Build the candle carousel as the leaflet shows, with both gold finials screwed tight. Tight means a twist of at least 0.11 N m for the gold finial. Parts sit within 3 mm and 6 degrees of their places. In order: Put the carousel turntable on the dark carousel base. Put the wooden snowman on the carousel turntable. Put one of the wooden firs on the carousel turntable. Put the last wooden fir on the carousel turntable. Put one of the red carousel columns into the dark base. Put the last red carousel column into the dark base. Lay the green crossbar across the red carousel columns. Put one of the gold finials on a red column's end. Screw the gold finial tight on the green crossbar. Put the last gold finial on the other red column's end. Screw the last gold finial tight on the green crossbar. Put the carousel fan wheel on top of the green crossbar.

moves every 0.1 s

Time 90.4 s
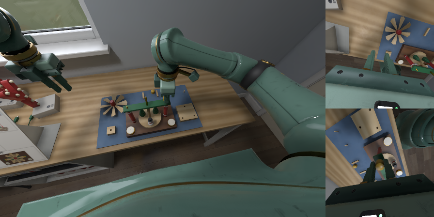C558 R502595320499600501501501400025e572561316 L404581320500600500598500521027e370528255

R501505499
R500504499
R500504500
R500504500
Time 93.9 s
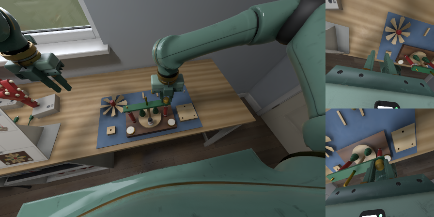C558 R502598320499600501600501497025e572524319 L403580320500600500598500521027e370528255

R501501499499555500500
R501501499500543500500
R501501499500529500500
R501501499500515501500
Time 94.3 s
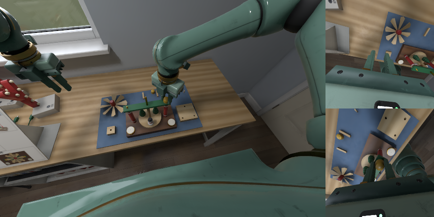C558 R502598320499600501578501437025e570518318 L403581320500600500598500521027e370528255

hold
R500501499500501500500
hold
hold
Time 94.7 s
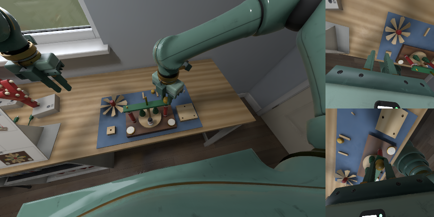C558 R502598319499600501574501433025e570517318 L403580320500600500598500521027e370528255

R500501499500499500513
hold
hold
R500499500
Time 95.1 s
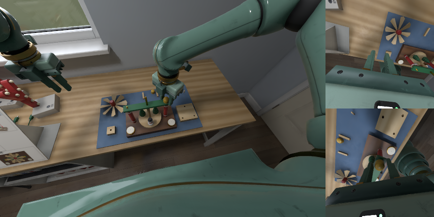C558 R502599319499600501575501434038e570518318 L403580320500600500598500521027e370528255

R500499500500498500500
R500499500500490500500
R500499499500480500500
R501498499500464500500
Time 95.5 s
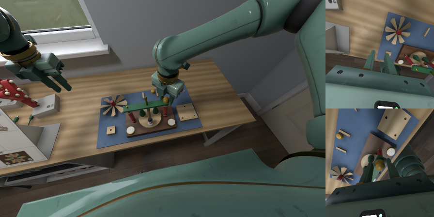C558 R502598319499600501584501445038e570519319 L403580320500600500598500521027e370528255

R501498500500451500500
R500499500500446500500
R500500499500444500500e505520502
R500500499500444500500
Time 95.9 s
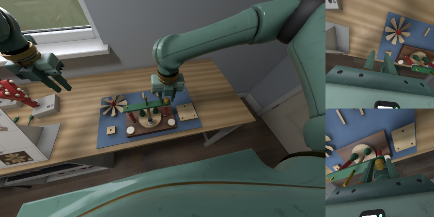C558 R502598319499600500598501519038e573526319 L403581320500600500598500521027e370528255

R500500499500445500500
R500500499500444500500
R500500500500444500500
R501500500500444500500
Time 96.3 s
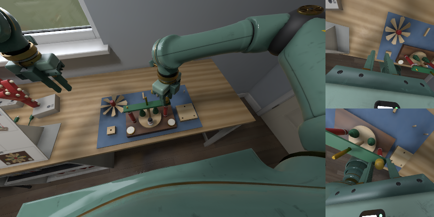C558 R502598319500600500554500584038e574533320 L403581320500600500598500521027e370528255

R501500499500444500500
R500500499500444500500
R500500500500444500500e500518500
R500500500500445500500
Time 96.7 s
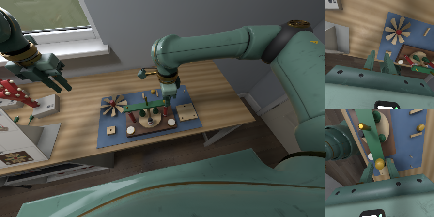C558 R502598320501600500474500597038e574539320 L403581320500600500598500521027e370528255

R500500499500445500500
R500499499500444500500
R500499499500445500500
R500500500500445501500e500519497
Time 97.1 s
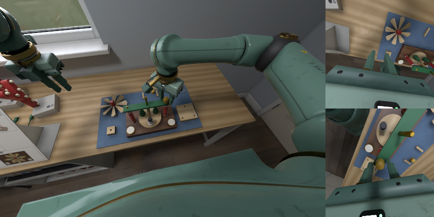C558 R502598319501600500412501548038e574545319 L403580320500600500598500521027e370528255

R500500500500444501500
R501500499500444500500
R500500499500444500500
R500500499500444500500e498519496
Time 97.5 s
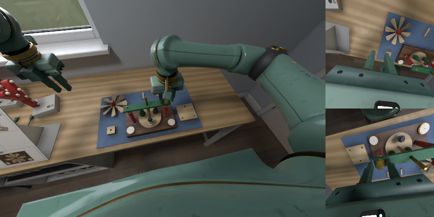C558 R502598320501600501405501468038e573553318 L403581320500600500598500521027e370528255

R500500500500444500500
R500500499500444501500
R500500499500446501500
R500500499500457500500e497515496
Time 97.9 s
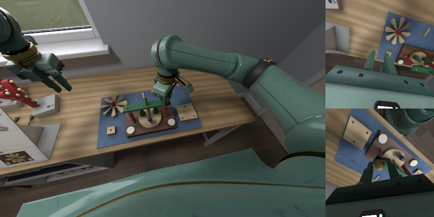C558 R502598320500600502459501409038e572560316 L403581320500600500598500521027e370528255

R500500500500472500500
R500500500500485500500
hold
R500499499
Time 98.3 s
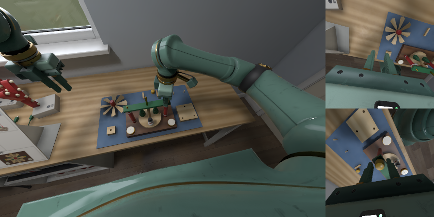C558 R502598320500600502485502401038e572563315 L403581320500600500598500521027e370528255

hold
hold
hold
R500500500500500500462
hold
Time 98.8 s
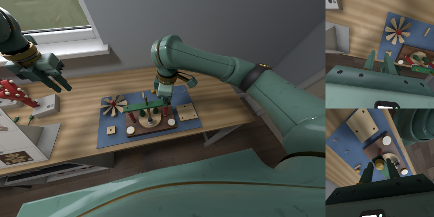C558 R502598320500600502485502401036e571563315 L403581320500600500598500521027e370528255

hold
hold
R500499499500506500500
R501499499500515500500
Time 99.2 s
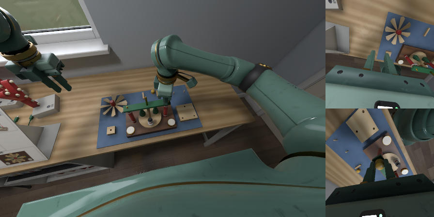C558 R501598320500600502482502402025e572563315 L403581320500600500598500521027e370528255

R501499499500528500500
R501499499500543500500e503488503
R501499499500553500500
R501499499500556500500
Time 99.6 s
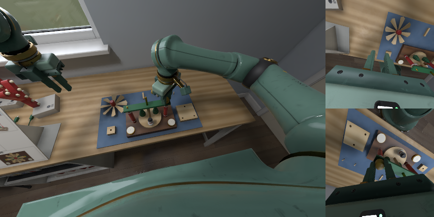C558 R502598320500600501432501427025e573558317 L403581320500600500598500521027e370528255

R501499499500556500500
R501499499500556500500
R501499499499557500500e501484503
R501499499499557500500
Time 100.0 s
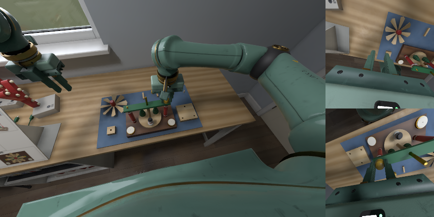C558 R502598320500600501400500500025e574550318 L403581320500600500598500521027e370528255

R501499499499556500500
R501499499500556499500
R500499499500556499500
R500499499499556500500e500486501
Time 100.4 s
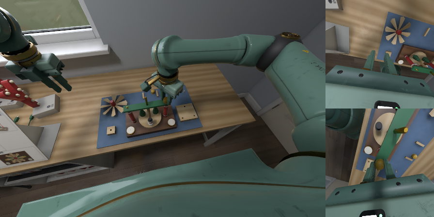C558 R502598320500600501425499566025e574543319 L403581320500600500598500521027e370528255

R500499499499556500500
R501499499499556500500
R500499499499556500500
R500499499499556500500
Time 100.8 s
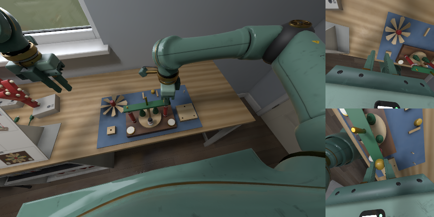C558 R502599320499600501508499600025e574537320 L403581320500600500598500521027e370528255

R500499499499555500500
R500499499499555500500e498487500
R500499499499557500500
R500499499499556500500
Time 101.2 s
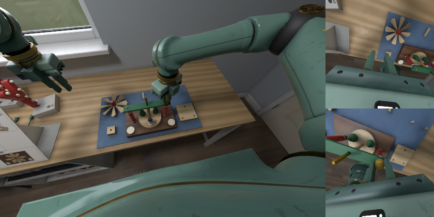C558 R502599319499600501578500562025e573531320 L403581320500600500598500521027e370528255

R500498499499556500500
R500498499500555500500
R500498499500556501500
R500498499500556501500
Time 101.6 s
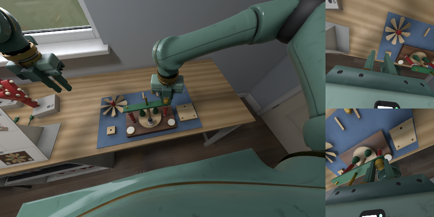C558 R502599319499600501599501485025e572523319 L403581320500600500598500521027e370528255

R500498499500549501500
R500498499500536500500e498492499
R500498499500521500500
R500498499500509500500
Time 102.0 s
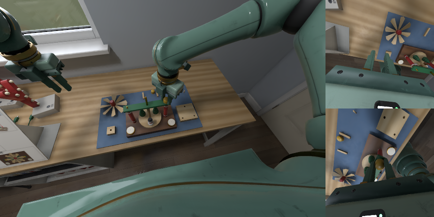C558 R502598319500600502576501435025e570519318 L403581320500600500598500521027e370528255

hold
hold
hold
R500498499500500500513
hold
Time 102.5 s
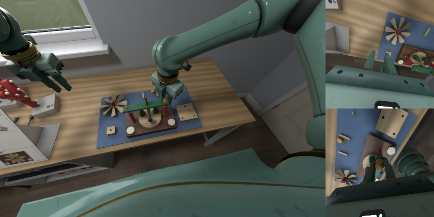C558 R502598319500600502575501434025e570519318 L403580320500600500598500521027e370528255

hold
hold
R500500500500495500500
R500500500500486500500
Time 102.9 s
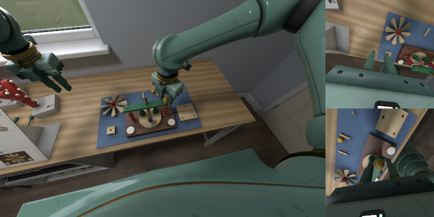C558 R502598319500600502577501436038e570519318 L403581320500600500598500521027e370528255

R501500500500472500500
R501500500500457500500
R500500499500448501500
R500499499500444501500
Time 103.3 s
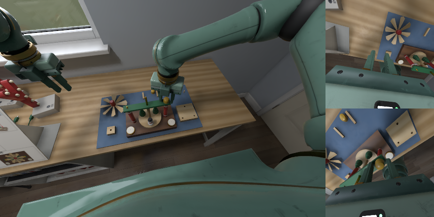C558 R502598319499600501599501487038e572524319 L403581320500600500598500521027e370528255

R500499499500444500500
R500500499500444499500
R500500499500444500500
R500500499500444500500
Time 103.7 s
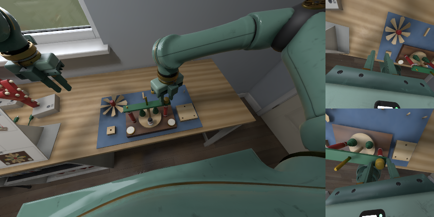C558 R502598319499600500583501556038e574530320 L403580320500600500598500521027e370528255

R501500499500444500500
R501500500500444500500e501518500
R500500500500444500500
R500500499500445500500
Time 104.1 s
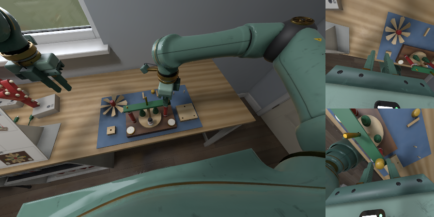C558 R502598319500600499505501600038e574537320 L403581320500600500598500521027e370528255

R500500499500444500500
R501500500500445500500
R501499500500444500500
R500499500500444501500e499518498
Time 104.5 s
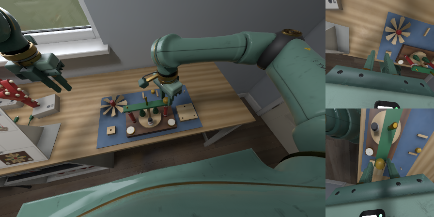C558 R502598319501600499430501571038e574543319 L403581320500600500598500521027e370528255

R500500499500445501500
R500500499500445500500
R500500500500444500500
R500500500500444500500e498519497
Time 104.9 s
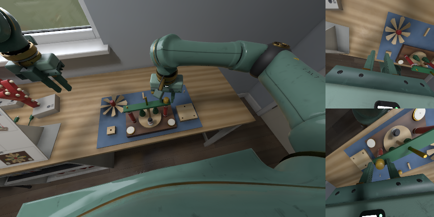C558 R502598320502600500400502497038e573550319 L403581320500600500598500521027e370528255

R500500499500444501500
R500499499500445501500
R501499500500445500500
R500500500500444500500e496519495
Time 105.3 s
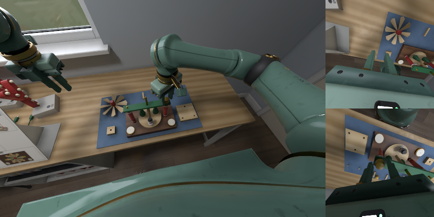C558 R502598320501600501434502425038e572557317 L403581320500600500598500521027e370528255

R500500500500451500500
R500500499500464500500
R500499499500479500500
R500500499500491500500
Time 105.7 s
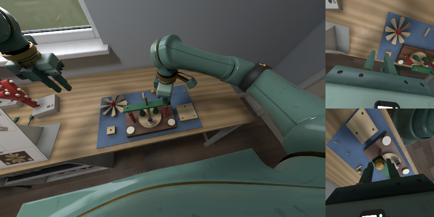C558 R502598320501600502483502401038e571563316 L403581320500600500598500521027e370528255

hold
hold
hold
hold
R500499500500500500462
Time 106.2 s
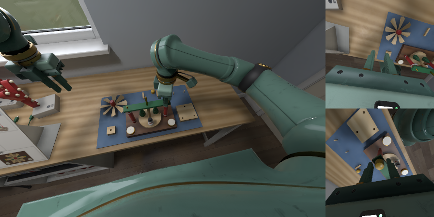C558 R502598320501600502485502401038e571563315 L403581320500600500598500521027e370528255

hold
hold
hold
R500500499500505501500
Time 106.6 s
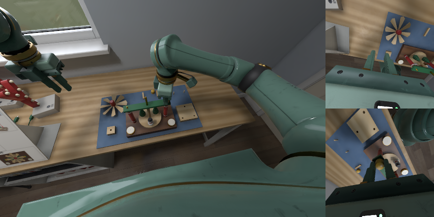C558 R502598320501600502484502401025e571563315 L403581320500600500598500521027e370528255

R501500499500514500500
R501500499500528500500
R501500499500543500500e503488503
R501500499500552500500
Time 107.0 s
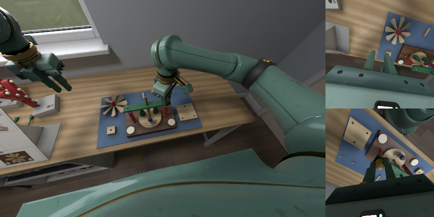C558 R502598320500600501441501420025e572560316 L403581320500600500598500521027e370528255

R501500499500556500500
R501500499500557500500e503483504
R501500499500557499500
R501500499499557500500
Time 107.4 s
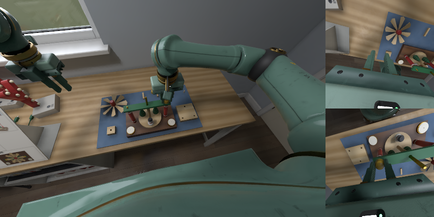C558 R502598319500600501401500489025e574553318 L403581320500600500598500521027e370528255

R501500499499556500500
R501500500499556500500e502486502
R501500500499557499500
R501500500500556499500
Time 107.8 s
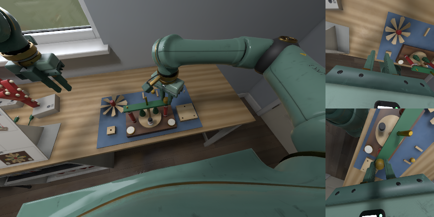C558 R502598319499600500425499566025e575546319 L403581320500600500598500521027e370528255

R501500499500556499500
R501500499500557500500
R501500499499557500500e501487501
R501500499499556500500
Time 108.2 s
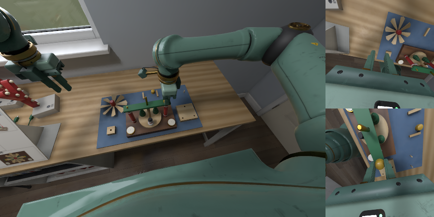C558 R502598319498600501498499600025e575539319 L403580320500600500598500521027e370528255

R501500499499555500500
R501499499499555500500
R501499499499556500500
R501499499499556500500
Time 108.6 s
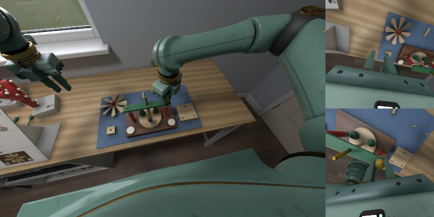C558 R502598319498600502571500570025e574532320 L403580320500600500598500521027e370528255

R501499499499556500500e498486499
R501499499499556500500
R501499499499556501500
R500499499500556501500
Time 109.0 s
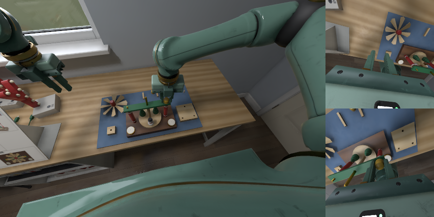C558 R502599320499600502600501495025e573526319 L403581320500600500598500521027e370528255

R500499499500555500500
R500499499500549500500
R500499499500536500500
R500499500500522501500
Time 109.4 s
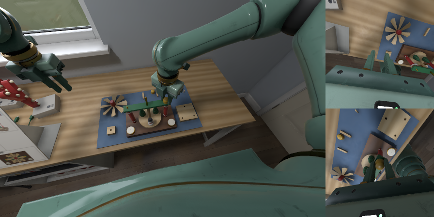C558 R502599319500600503578502437025e570520319 L403581320500600500598500521027e370528255

hold
R500499500500502500500
hold
hold
R500499500500500500513
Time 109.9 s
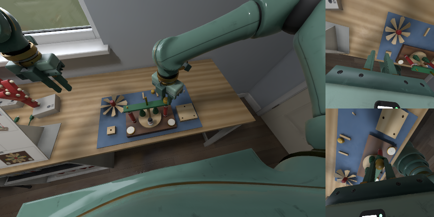C558 R502599320500600502575502434026e570519319 L403581320500600500598500521027e370528255

hold
hold
hold
R501500499500495500500
R501500499500486500500
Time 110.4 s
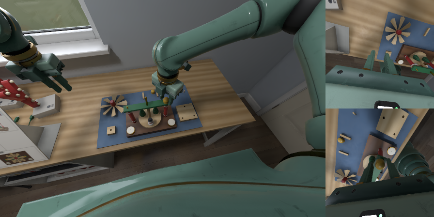C558 R502598320500600502577502436038e570519319 L403581320500600500598500521027e370528255

R500500499500472500500e506513502
R500499499500457500500
R500500499500447500500
R500500499500444500500
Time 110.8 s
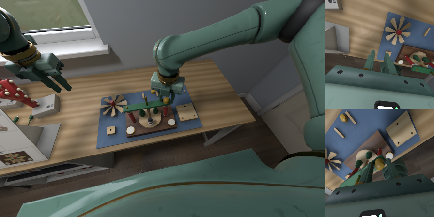C558 R502598319499600502599502487038e573525319 L403580320500600500598500521027e370528255

R500500499500444500500
R500499500500444500500
R501500500500444500500
R501500499500444500500
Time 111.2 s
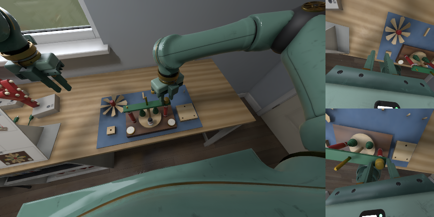C558 R502598319498600500576501565038e574531319 L403580320500600500598500521027e370528255

R500500499500445500500
R500500499500444500500
R500500500500444500500e500518500
R501499500500444500500
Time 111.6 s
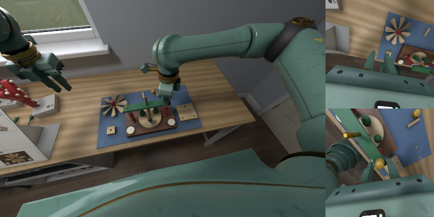C558 R502598319499600499504501600038e575538320 L403580320500600500598500521027e370528255

R501499499500445500500
R500500499500445500500
R500500499500444500500
R500500500500444501500
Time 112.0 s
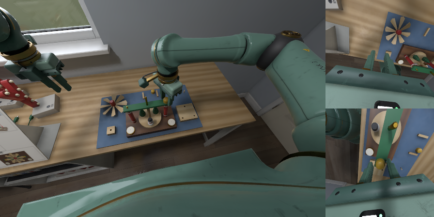C558 R502598319501600499430502572038e574544319 L403580320500600500598500521027e370528255

R501500500500444501500e499518497
R501500500500444500500
R500500499500444500500
R500500499500444500500
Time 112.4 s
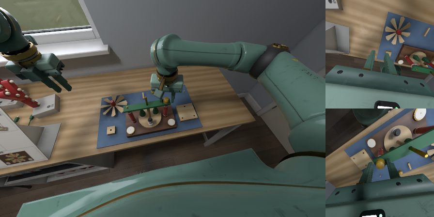C558 R502598320502600499400502507038e573551318 L403581320500600500598500521027e370528255

R500499500500445501500e497519496
R500499500500444501500
R500500500500444500500
R500500500500444500500
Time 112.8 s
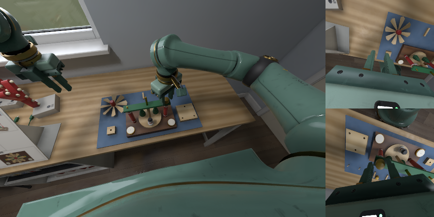C558 R502598320502600501434502425038e572558317 L403581320500600500598500521027e370528255

R500500499500452500500e497518495
R500500499500464501500
R500500499500478500500
hold
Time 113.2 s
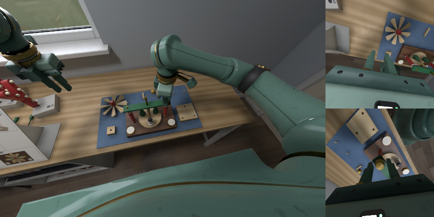C558 R502598320501600502483502401038e571564315 L403581320500600500598500521027e370528255

hold
hold
hold
hold
R501499500500500500462
